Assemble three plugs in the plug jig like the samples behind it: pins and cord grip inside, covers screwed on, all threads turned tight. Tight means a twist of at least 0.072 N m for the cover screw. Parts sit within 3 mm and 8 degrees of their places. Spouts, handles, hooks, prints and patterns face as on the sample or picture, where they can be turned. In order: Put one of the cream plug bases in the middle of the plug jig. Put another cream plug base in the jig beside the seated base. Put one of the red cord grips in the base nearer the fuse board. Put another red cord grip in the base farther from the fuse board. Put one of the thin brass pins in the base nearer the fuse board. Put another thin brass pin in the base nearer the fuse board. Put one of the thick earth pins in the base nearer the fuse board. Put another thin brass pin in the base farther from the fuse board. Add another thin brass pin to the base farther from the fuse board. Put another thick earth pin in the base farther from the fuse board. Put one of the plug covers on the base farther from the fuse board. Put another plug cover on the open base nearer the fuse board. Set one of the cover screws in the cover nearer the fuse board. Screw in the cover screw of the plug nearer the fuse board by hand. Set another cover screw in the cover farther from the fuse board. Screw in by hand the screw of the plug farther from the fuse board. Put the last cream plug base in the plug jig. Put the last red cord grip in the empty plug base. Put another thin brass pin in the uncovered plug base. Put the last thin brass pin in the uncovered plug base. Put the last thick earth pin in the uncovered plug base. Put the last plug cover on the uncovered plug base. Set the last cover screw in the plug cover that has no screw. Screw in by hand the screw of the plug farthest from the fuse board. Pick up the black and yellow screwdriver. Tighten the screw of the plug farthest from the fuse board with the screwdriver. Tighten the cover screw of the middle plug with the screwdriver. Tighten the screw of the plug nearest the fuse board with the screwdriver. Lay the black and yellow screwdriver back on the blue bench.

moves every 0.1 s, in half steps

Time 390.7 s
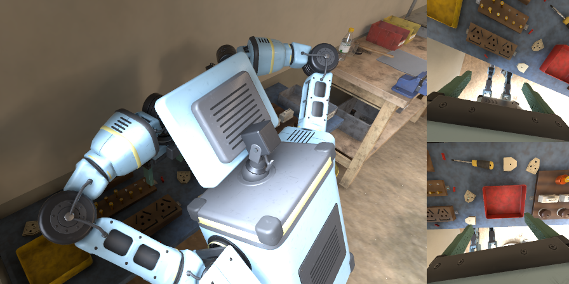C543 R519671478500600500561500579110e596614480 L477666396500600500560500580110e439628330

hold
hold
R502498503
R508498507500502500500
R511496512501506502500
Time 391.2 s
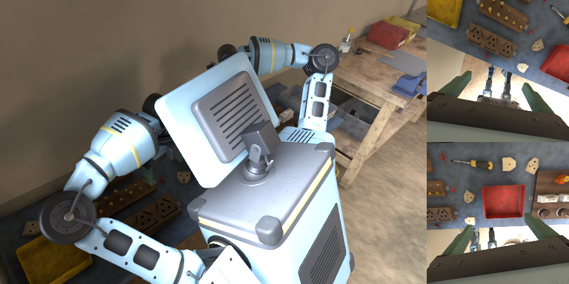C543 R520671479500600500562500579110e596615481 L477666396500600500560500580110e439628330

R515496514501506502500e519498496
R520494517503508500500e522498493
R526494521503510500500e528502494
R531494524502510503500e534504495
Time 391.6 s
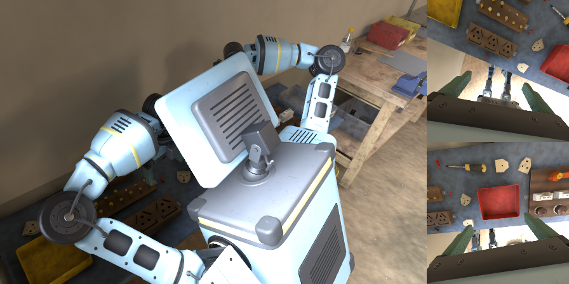C543 R524670483499600502566499575110e601615480 L477666396500600500560500580110e439628330

R535492526502512503500e540506493
R539492528502512503500e541508492
R542494529501514502500e544510492
R546494528501516504500e547514492
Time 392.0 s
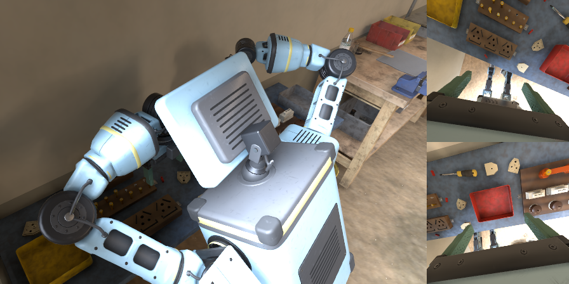C543 R533668489496600503574501567110e610617478 L477666396500600500560500580110e439628330

R549500528501516504500e550518493
R550502527498514504500e551522494
R552504526498514504500e551526494
R552508523498516504500e551530494
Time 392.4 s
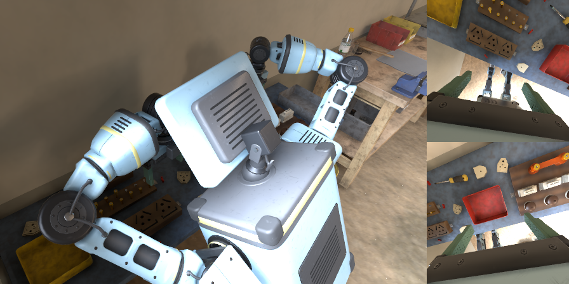C543 R543669494493600503580504560110e622622477 L477666396500600500560500580110e439628330

R550512520496514505500e548536494
R548516517495514506500e546540495
R545522514492512506500e544544499
R540524510492510506500
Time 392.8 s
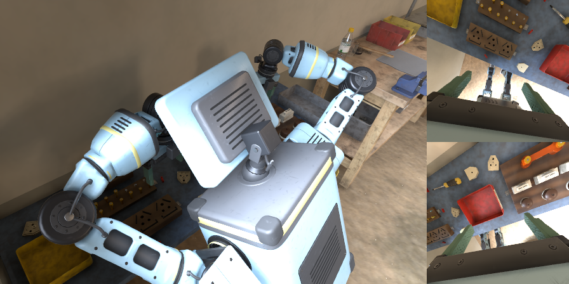C543 R554673498488599499586511550110e632631476 L477666396500600500560500580110e439628330

R535528506491508504500
R530532503491506504500
R523534500491504504500e523554508
R515536496491502504500e520562513
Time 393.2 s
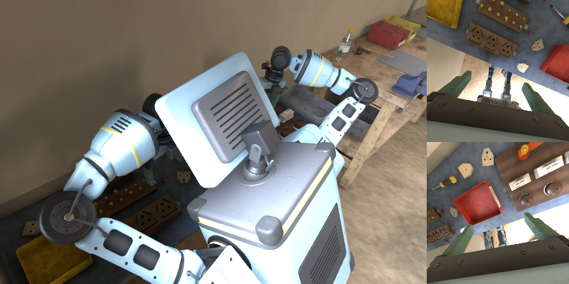C543 R560680499483598492587518546110e639642477 L477666396500600500560500580110e439628330

R507536492491500504500e514560515
R500534490491498504500e506554515
R493534488492496503500e499552518
R489534486492494503500e493552520
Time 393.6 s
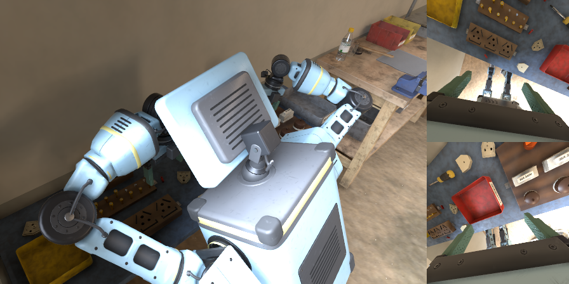C543 R560688496480597486585524546110e641654480 L477666396500600500560500580110e439628330

R485530484494492502500e487548522
R480526483496488501500e479542526
R476524481497488500500e473536528
R474520479499488498500e473534528
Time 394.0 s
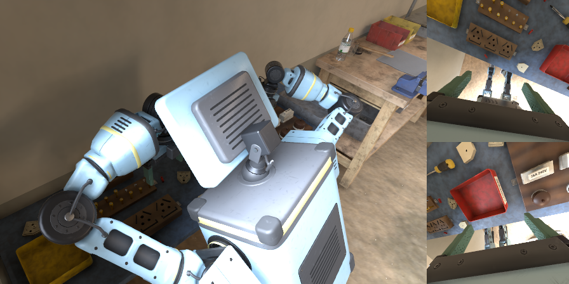C543 R555693492482596481581526552110e637664486 L477666396500600500560500580110e439628330

R473516480499486498500e472528526
R473514480500486497500e468520524
R474512482503486498500
R474508482505486496500
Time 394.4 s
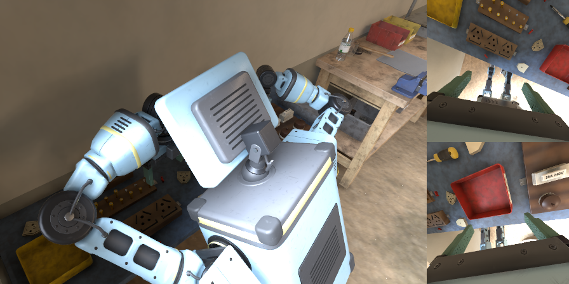C543 R549696488485597481575524561110e630669491 L477666396500600500560500580110e439628330

R477506482506486495500e466504521 Le500502500
R478504484508486497500e469496518
R476502485509486496500e464494519
R479500486510488493500e466490518 Le502498499
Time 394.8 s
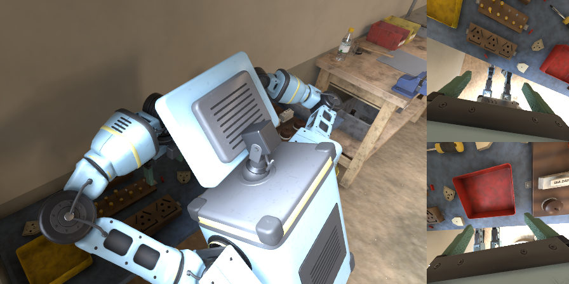C543 R544697485491598485570517570110e623669495 L477666396500600500560500580110e439628330

R484500489508488494500e471490514
R488496491509490496500e474490509
R488496491509492496500e477486510 Le500500500
R490496493509492496500e478484507
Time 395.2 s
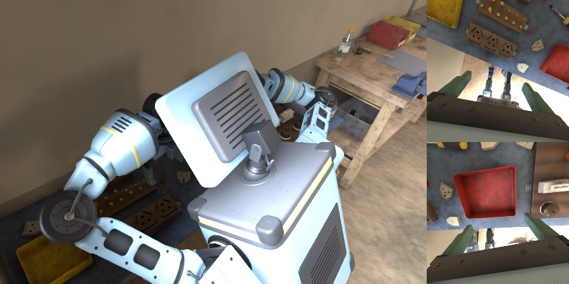C543 R542696483495599491565510575110e617666498 L477666396500600500560500580110e439628330

R491498494509494496500e479486506
R493498498508494497500e484490505
R496496498508494497500
R496496498506496498500e491488502
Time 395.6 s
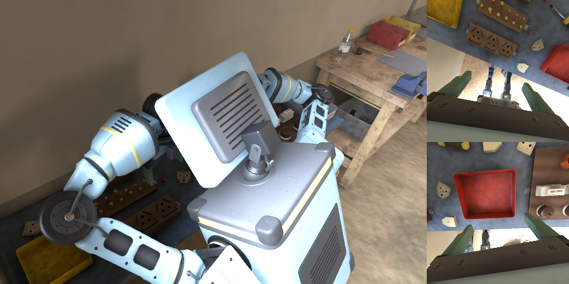C543 R540696482499600498562503579110e613664499 L477666396500600500560500580110e439628330

R496498498505498496500
R497498500503498498500
hold
hold
hold
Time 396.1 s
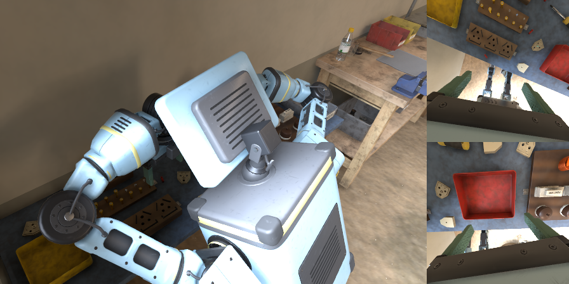C543 R540695482500600499561500579110e612663499 L477666396500600500560500580110e439628330

R495494496502494499500 L493496500
R487492492502486499500 L483498500
R469506486500464500500 L458518501
R454524479500442500460e456492511 L435540504
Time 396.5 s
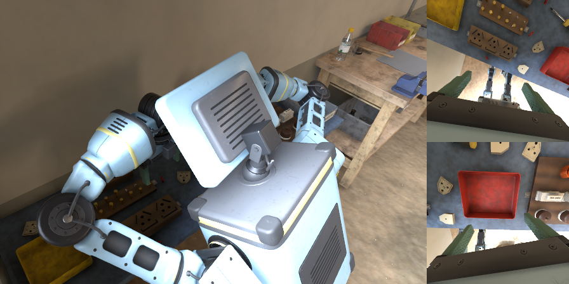C543 R537695480500600500550500587110e608662501 L473667396500600500560500580110e438630329

R441534475500428500460 L418556504
R436534471500424500464 L408562504
R436536471500422500500 L408562504e479544478
R437536470500420500500 L408562504e483540480
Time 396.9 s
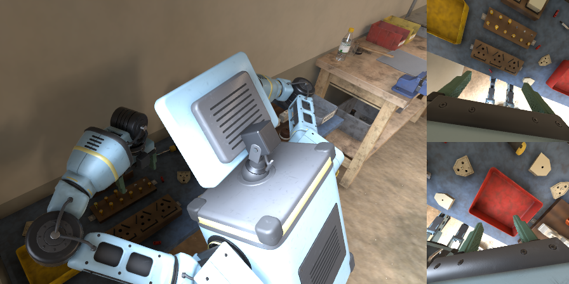C543 R523703474501600500496500600065e593661503 L454680398500600500560500580110e432640324

R437536470500420500500 L408562504e485538484
R436536471501420502500 L408562504
R436538471500420503500e433510498 L408562504
R438538471500420500500e430508493 L408562504
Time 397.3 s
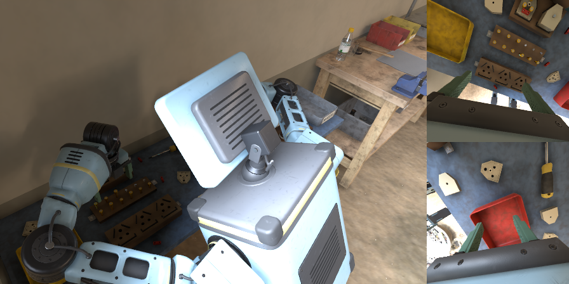C543 R509711468500600501439500580065e577663504 L434693399500600500560500580110e429649321

R438536471500420500500 L408562504
R436538471500420500500 L408562504
R434542469500420500500 L408564504
R434546469498422501500 L409560506
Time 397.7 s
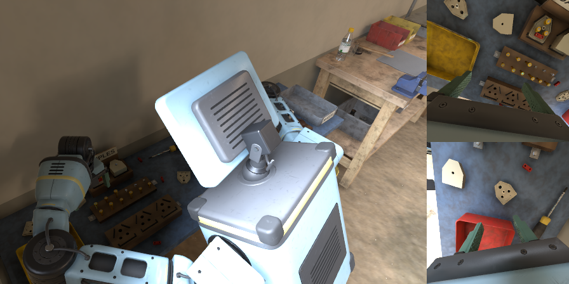C543 R495719461501600501405501531065e561667501 L413707400500600500560500580110e427657323

R442554473500434503500e444522482 L416558505
R454560479501450502500 L428554504
R474550489501472502500 L454542505
R490536497 L480528503
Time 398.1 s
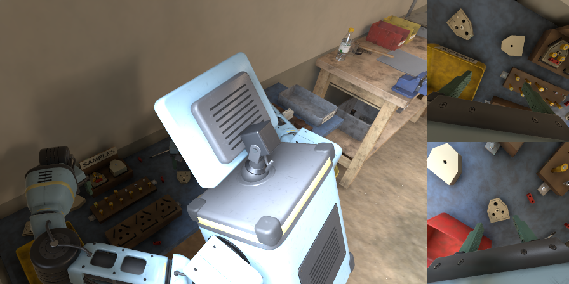C543 R485731457500600501400500493065e551673497 L398718400500600500560500580110e427663328

R500518500498498501500 L497516502
R502506499
hold
hold
hold
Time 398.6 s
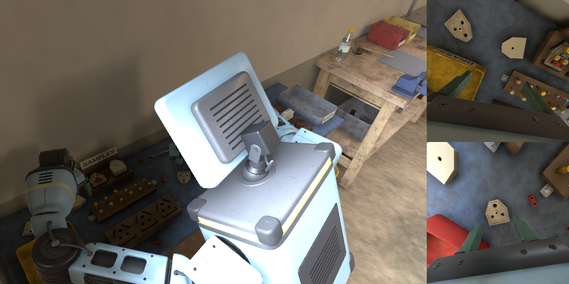C543 R485733457500600500400500492065e551674497 L398720401500600500560500580110e427664328

R502508499
R500518497
R499528496
R499534496500498500500
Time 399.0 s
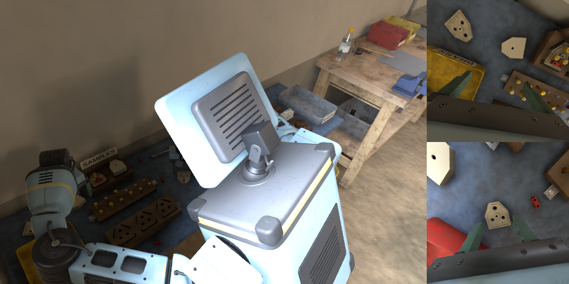C543 R485737456500600500400500492065e551676497 L398720401500600501560500580110e427664328

R499530496
R499522498
R500512500
hold
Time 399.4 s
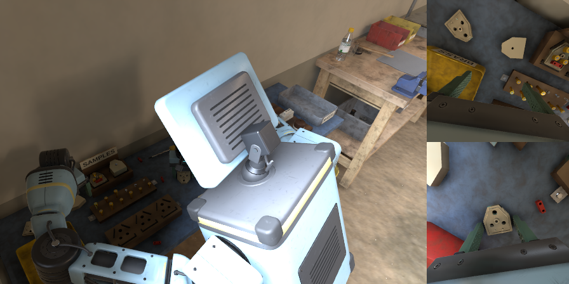C543 R485742456500600500400500491065e550679497 L398720401500600501560500580110e427664328

hold
R500500500500500500460
R500500500500500500460
R500500500500500500460
R500500500500500500490
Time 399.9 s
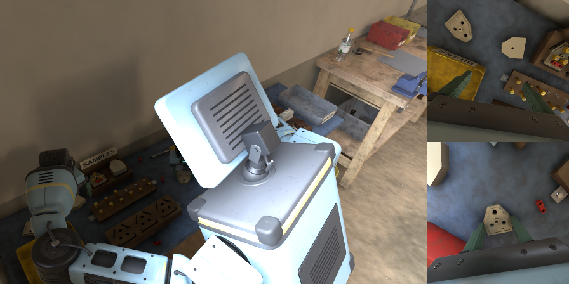C543 R485742456500600500400500491054e551679497 L398720401500600501560500580110e427664328

R500500500500500500490
R500500500500500500490
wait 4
R500486500
R499468498500502500500
R494444489500514500500e490466497
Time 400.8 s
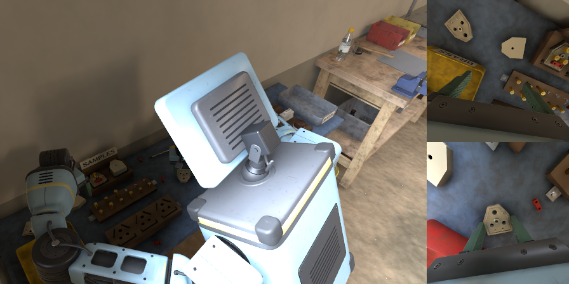C543 R485739456500600500400500492054e551678497 L398720401500600500560500580110e427664328

R490428477500528500500
R482434459500550500500 L499500498
R477454442499570498500
R472472436499578498500
